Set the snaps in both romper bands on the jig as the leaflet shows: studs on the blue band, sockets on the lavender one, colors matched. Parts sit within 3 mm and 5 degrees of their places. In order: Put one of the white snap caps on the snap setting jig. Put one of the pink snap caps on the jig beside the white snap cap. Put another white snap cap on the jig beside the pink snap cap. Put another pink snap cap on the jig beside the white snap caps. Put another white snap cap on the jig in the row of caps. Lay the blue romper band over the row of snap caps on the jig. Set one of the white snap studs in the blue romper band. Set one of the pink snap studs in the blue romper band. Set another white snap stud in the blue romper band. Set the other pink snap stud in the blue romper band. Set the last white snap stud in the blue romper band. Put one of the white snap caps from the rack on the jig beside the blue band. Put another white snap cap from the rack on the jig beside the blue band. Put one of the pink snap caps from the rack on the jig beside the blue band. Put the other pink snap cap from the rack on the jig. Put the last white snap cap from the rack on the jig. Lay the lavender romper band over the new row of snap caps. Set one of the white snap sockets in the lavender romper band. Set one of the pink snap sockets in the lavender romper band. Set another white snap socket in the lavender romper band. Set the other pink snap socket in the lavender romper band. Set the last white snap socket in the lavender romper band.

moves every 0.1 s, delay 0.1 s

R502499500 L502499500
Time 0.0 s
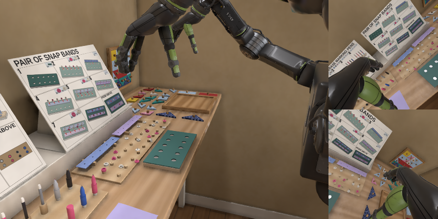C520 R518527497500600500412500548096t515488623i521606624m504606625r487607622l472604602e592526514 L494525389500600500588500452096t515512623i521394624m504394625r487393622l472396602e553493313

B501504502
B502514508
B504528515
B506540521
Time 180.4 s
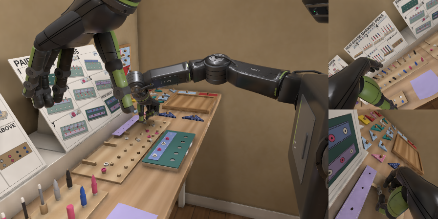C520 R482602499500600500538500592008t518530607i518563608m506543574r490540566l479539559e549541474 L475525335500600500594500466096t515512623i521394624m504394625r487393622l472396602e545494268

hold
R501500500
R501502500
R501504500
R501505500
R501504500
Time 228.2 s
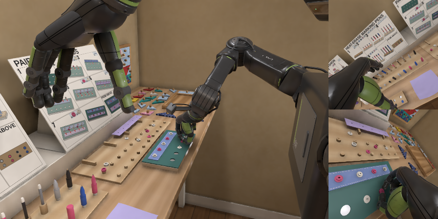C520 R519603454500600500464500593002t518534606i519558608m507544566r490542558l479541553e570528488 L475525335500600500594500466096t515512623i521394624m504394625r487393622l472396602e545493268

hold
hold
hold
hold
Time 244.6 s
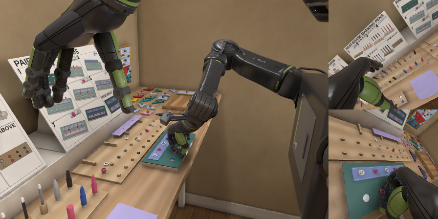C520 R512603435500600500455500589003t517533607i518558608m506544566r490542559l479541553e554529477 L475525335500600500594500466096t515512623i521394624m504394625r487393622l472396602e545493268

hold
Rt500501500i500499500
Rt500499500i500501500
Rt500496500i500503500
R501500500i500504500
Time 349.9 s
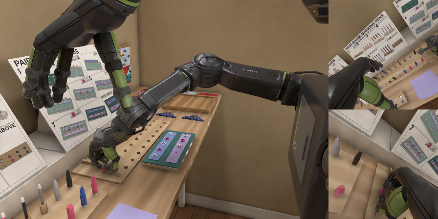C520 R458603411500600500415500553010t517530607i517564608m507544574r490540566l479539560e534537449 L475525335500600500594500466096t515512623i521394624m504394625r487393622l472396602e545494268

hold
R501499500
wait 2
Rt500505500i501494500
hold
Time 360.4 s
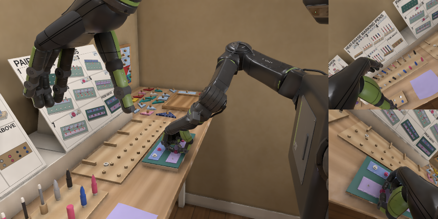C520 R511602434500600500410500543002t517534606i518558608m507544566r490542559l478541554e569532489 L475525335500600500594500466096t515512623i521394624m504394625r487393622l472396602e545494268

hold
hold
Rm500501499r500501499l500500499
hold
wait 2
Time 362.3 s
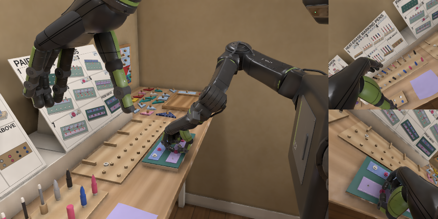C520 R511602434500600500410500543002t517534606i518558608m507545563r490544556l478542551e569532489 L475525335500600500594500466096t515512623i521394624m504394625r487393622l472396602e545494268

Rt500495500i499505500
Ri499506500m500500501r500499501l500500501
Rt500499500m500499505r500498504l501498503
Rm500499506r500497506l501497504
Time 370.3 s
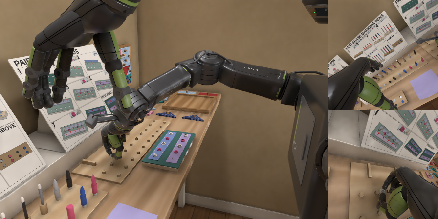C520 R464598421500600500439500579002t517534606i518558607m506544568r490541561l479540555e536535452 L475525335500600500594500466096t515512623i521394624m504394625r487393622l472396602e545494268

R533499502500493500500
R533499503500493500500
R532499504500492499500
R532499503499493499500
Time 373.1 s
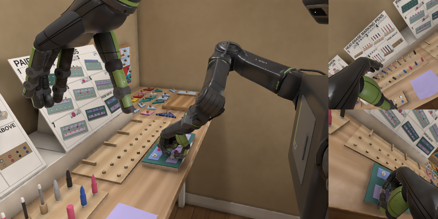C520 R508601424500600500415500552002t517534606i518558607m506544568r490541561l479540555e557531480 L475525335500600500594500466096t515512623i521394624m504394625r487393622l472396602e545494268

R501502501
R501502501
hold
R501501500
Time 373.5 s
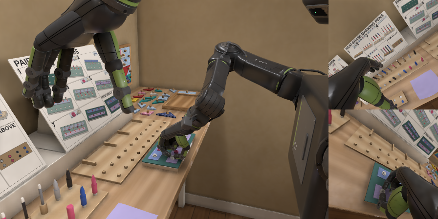C520 R508602425500600500415500552002t517534606i518558607m506544568r490541561l479540555e557532480 L475525335500600500594500466096t515512623i521394624m504394625r487393622l472396602e545494268

R501502500
hold
R501501500
hold
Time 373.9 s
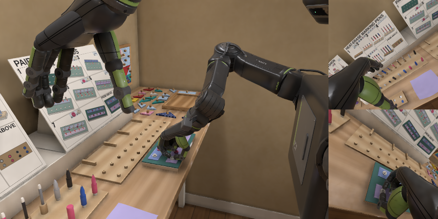C520 R508602424500600500415500552002t517534606i518558608m506544568r490541561l479540555e557532480 L475525335500600500594500466096t515512623i521394624m504394625r487393622l472396602e545494268

R501501501
hold
hold
hold
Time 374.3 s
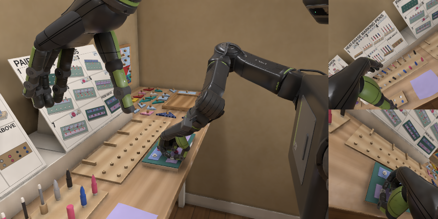C520 R508602424500600500415500552002t517534605i518559608m506544568r490541561l479540555e557532480 L475525335500600500594500466096t515512623i521394624m504394625r487393622l472396602e545494268

hold
Rt501503500i500496499
Rt501504499i501495498m500500498r500501498l500500498
Rt501505499i501494498m500500497r500501497
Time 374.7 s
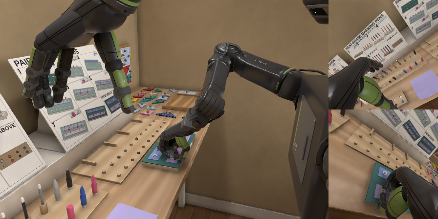C520 R508602424500600500415500552002t517534605i518558608m506544568r490541561l479540555e557532480 L475525335500600500594500466096t515512623i521394624m504394625r487393622l472396602e545494268

R501501500l500501498
R501502500m500500497r500501497l500501498
Rm500501498
R502503501
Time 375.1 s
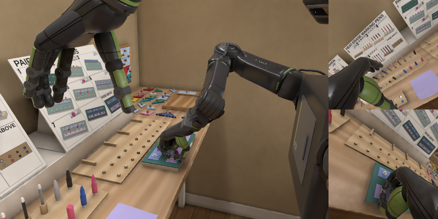C520 R508602424500600500415500552002t517534606i518558608m506544564r490542557l478541552e557532480 L475525335500600500594500466096t515512623i521394624m504394625r487393622l472396602e545494268

hold
hold
hold
R501499501500500500500
hold
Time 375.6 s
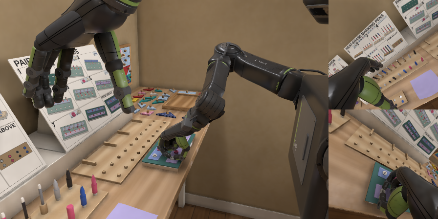C520 R508602424500600500415500552002t517534606i518558608m506545564r490543557l478541552e557532480 L475525335500600500594500466096t515512623i521394624m504394625r487393622l472396602e545494268

hold
hold
R501499500
hold
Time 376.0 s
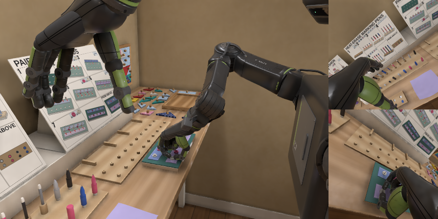C520 R508602424500600500415500552002t518534606i518558608m506545564r490543557l478541552e557532480 L475525335500600500594500466096t515512623i521394624m504394625r487393622l472396602e545494268

hold
hold
Rt501504499i501496498m500500499l500500499
Rt500501499i500499499m500500499l500500499
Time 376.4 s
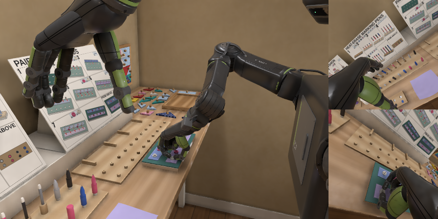C520 R508602424500600500415500552002t518534606i518558608m506545564r490543557l478541552e557532480 L475525335500600500594500466096t515512623i521394624m504394625r487393622l472396602e545494268

Rt500499500i500501500m500500501l500500501
Rt500496501i499504500m500500501l500500501
Rt500494501i499505500
Rt500496501i499505500r500500501
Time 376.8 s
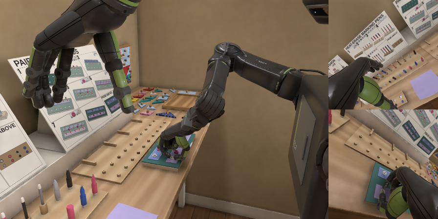C520 R508602424500600500415500552005t518532607i518560608m506545564r490543557l478541552e557532480 L475525335500600500594500466096t515512623i521394624m504394625r487393622l472396602e545494268

Rt500499500m500499505r500498504l501499503
Rt500501499m500500506r500499503l500499503
Rm500500506r500497504l501498505
R501498501m500500505r500498504
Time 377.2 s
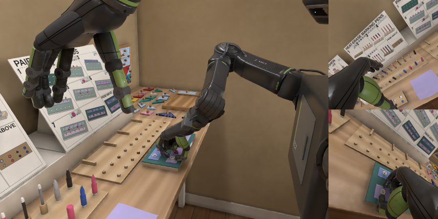C520 R508602424500600500415500552009t517530607i517564608m506544569r490541560l478540555e557532480 L475525335500600500594500466096t515512623i521394624m504394625r487393622l472396602e545494268

R501496501m500500502l501499504
R502492500m500500502l500500502
R502490500m500500502r500500502l500500502
hold
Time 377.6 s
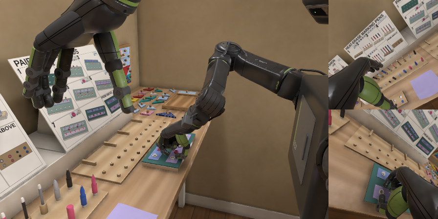C520 R508600424500600500414500552009t518530606i517564608m506544572r490539564l479539559e558531480 L475525335500600500594500466096t515512623i521394624m504394625r487393622l472396602e545494268

Ri500500499
Rm500500501r500501501
Rr500501501
R501497500t499494500i499505500
R501490501
R502481502
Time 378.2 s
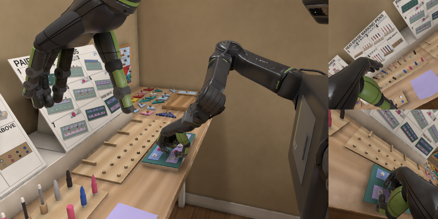C520 R508599424500600500415500552011t517529606i517565608m506544574r490540566l479539560e558530480 L475525335500600500594500466096t515512623i521394624m504394625r487393622l472396602e545494268

R505472502
R508466505
R513469513
R515476518
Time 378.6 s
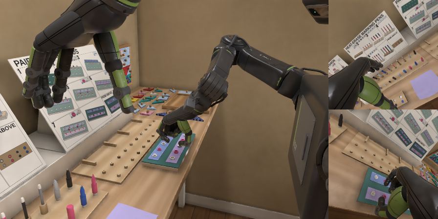C520 R509588426500600500415500552017t517524606i517569608m506544574r490540566l479539560e562525482 L475525335500600500594500466096t515512623i521394624m504394625r487393622l472396602e545494268

R511487513
hold
hold
hold
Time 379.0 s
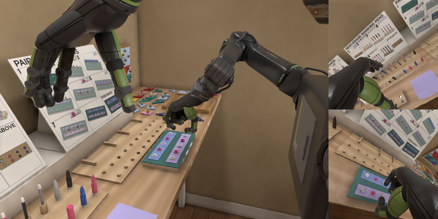C520 R514582431499600499415500552017t517524606i517569608m506544574r490540566l479539560e570523486 L475525335500600500594500466096t515512623i521394624m504394625r487393622l472396602e545494268

R501499500
R503496503t499494500i499507500
R510487511t498487508i498517512
R517479520t499481516i498527518
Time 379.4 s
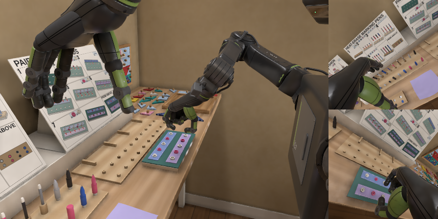C520 R514581431500600500415500552019t516523606i517571608m506544574r490540566l479539560e570523486 L475525335500600500594500466096t515512623i521394624m504394625r487393622l472396602e545494268

R521479526t498472516i499529513
R523483528t500477509i501518503
R523486529t501484501e543506515
R523488529t501494499
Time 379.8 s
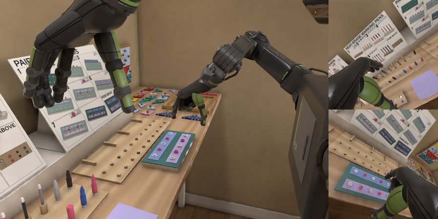C520 R522573441499600499415500552065t515494624i515604624m506544574r490540566l479539560e585524493 L475525335500600500594500466096t515512623i521394624m504394625r487393622l472396602e545494268

R523489529
R524490529
R524490531
R524491531
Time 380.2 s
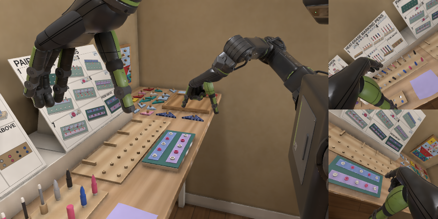C520 R532569454499600499415500552071t516488623i515606624m506544574r490540566l479539560e605530498 L475525335500600500594500466096t515512623i521394624m504394625r487393622l472396602e545494268

R523490529
R522491527
R515493519
R508495511
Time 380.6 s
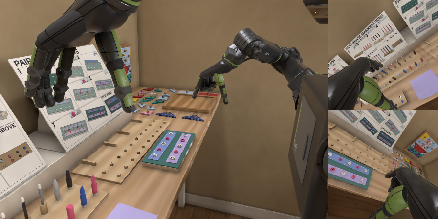C520 R542565466499600499414500552072t516488623i515606624m506544574r490540566l479539560e622540499 L475525335500600500594500466096t515512623i521394624m504394625r487393622l472396602e545494268

R503497505
hold
hold
hold
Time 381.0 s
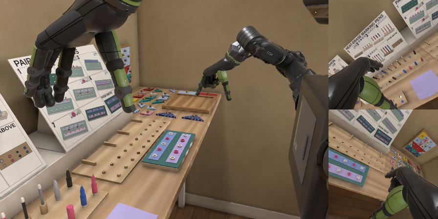C520 R545564470500600500414500552072t516488623i515606624m506544574r490540566l479539560e625543499 L475525335500600500594500466096t515512623i521394624m504394625r487393622l472396602e545494268

hold
hold
R498499499
hold
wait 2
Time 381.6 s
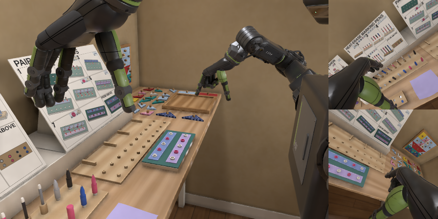C520 R544564469500600500415500552072t516488623i515606624m506544574r490540566l479539560e624542499 L475525335500600500594500466096t515512623i521394624m504394625r487393622l472396602e545494268

hold
hold
hold
hold
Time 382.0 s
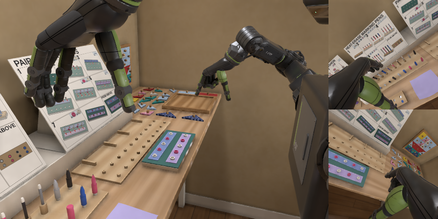C520 R544564469500600500415500552072t516488623i515606624m506544574r490540566l479539560e624542499 L475525335500600500594500466096t515512623i521394624m504394625r487393622l472396602e545494268

hold
hold
hold
hold
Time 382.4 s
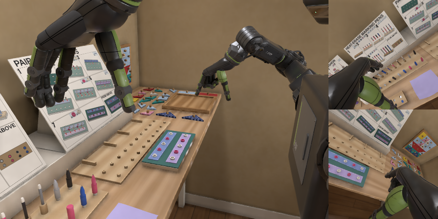C520 R544564469500600500415500552072t516488623i515606624m506544574r490540566l479539560e624542499 L475525335500600500594500466096t515512623i521394624m504394625r487393622l472396602e545494268

done
